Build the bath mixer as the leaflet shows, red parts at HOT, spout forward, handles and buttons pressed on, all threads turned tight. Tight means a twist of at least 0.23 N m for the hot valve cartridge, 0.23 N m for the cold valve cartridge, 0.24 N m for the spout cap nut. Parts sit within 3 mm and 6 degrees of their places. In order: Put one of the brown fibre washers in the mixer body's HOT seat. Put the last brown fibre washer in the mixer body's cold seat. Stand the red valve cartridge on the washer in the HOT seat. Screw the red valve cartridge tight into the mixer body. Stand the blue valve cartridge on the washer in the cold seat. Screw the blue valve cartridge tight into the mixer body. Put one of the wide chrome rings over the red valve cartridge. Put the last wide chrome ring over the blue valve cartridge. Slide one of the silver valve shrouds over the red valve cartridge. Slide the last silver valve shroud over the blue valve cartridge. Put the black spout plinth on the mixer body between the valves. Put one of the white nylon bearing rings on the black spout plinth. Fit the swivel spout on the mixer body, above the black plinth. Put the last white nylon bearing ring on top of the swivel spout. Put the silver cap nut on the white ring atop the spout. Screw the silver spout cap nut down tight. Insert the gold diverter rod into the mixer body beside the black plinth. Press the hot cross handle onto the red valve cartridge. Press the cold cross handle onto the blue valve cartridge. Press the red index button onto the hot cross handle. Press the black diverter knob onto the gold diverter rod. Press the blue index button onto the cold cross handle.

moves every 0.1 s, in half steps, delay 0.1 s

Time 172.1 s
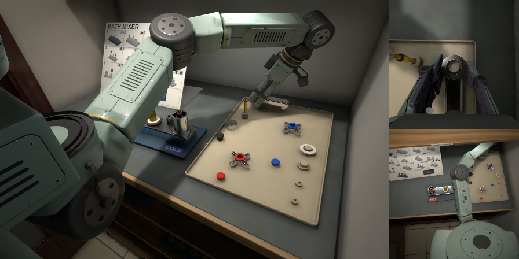C536 R547587413456586526550500587037e485529378

hold
hold
hold
hold
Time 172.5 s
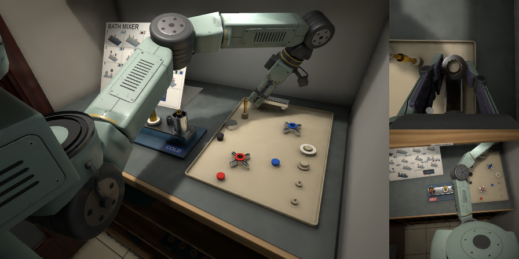C536 R547587413456586526550500587037e485529378

hold
R500496500496500495500
R498490501496500491500
R498478501
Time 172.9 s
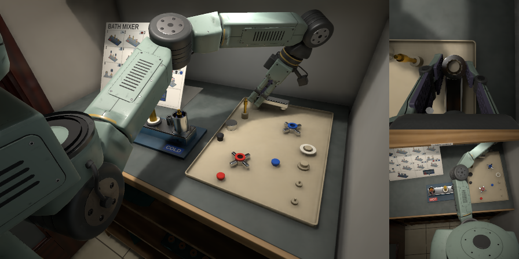C536 R547586413459588524550500587037e484529379

R499464498499500498500
R502454496500504500500
R503452490500508500500
R506466478500514500500
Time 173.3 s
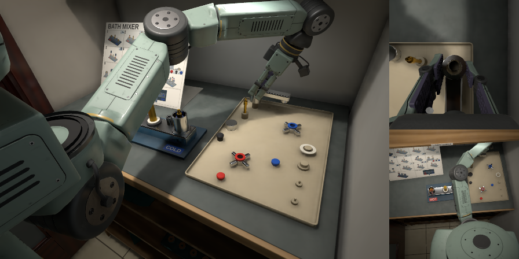C536 R547578412460588525552499585037e483525378

R511484460498520501500
R508496443500524500500
R496500429499528498500
R476500429497530500500
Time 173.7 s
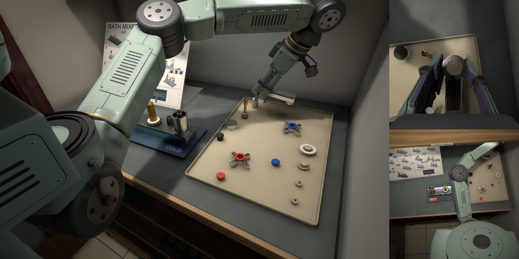C536 R548576401465588532566499575037e479520377

R456496436498530501500
R441486446498530501500e423488513
R430472457497532500500e413494516
R425454470497534500500e401484507
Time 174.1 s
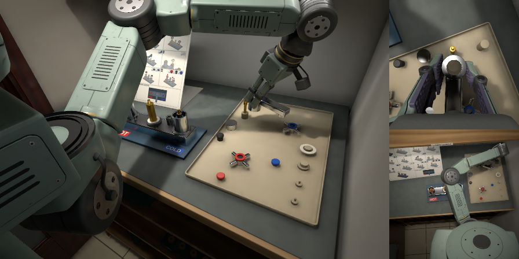C536 R537573389474588539582499557037e463517379

R422440477498538501500e396478496
R420434481498538501500e396492496
R419436487498536501500e395502494
R418448492498534501500e395508491
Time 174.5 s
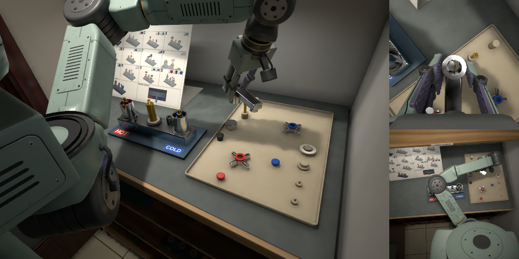C536 R520561385486589544595499532037e441514378

R415460495501534502500e393518488
R408472495501536502500
R402480497498536501500
R394482500498538501500e364542458
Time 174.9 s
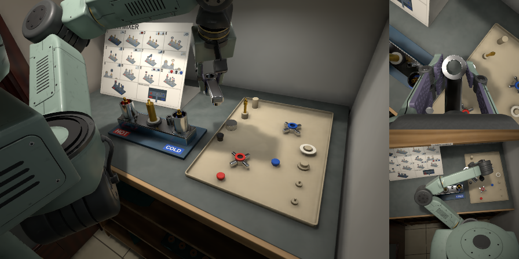C536 R501554384498588547600499506037e417521375

R394482500498538501500e361532433
R395480501498538501500e360534416
R399482504498538501500e376542409
R403486506498536501500e390540399
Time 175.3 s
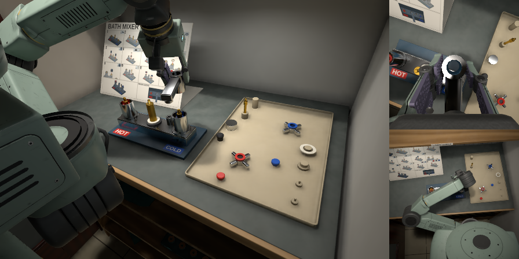C536 R479551384511588546597499477037e388529359

R409490504498532501500e409542405
R428496503500526500500e436542425
R448506503500524500500e454536439
R470516502498518501500e472530464
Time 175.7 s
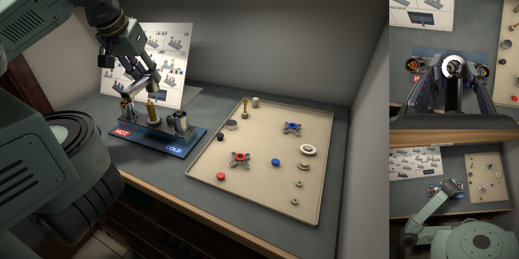C536 R464550385521588542590499457037e372538342

R484520502498512501500e483526483
R493514500e493518497
hold
hold
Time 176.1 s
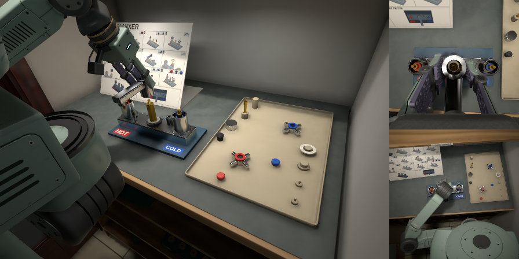C536 R461553385523588541588499452037e370542340

hold
R500504500500498500500
R500512500500496500500
R500522497500494500500
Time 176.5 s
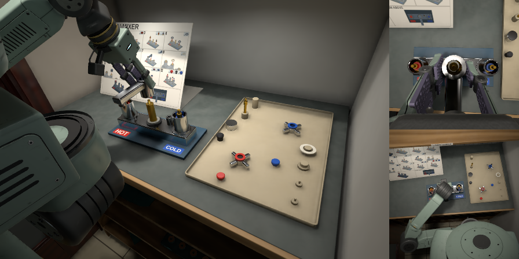C536 R461554385522588541589499454037e370543340

R500528497
R499524498
R500516500
R500510500
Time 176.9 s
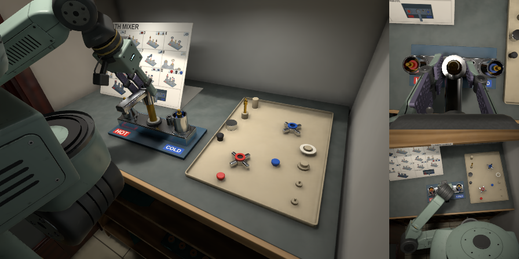C536 R461559385522588542589499455037e369545340

R500510500
R499508498
R500508500
hold
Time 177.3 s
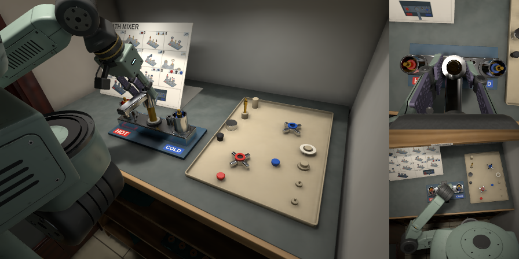C536 R461561385522588542589499455037e369547339

hold
hold
R500508500
R500522500
R500538500
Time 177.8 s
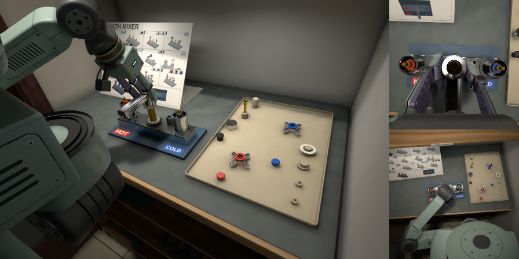C536 R461564385522588542589499455037e369548339

R500544500
R500542500
R499536498
R499526498e496510491
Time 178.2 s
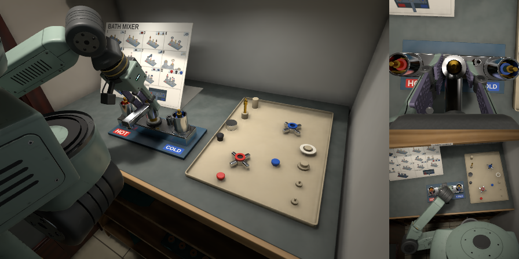C536 R461572385522588541589499455037e368554339

R500514497
hold
hold
hold
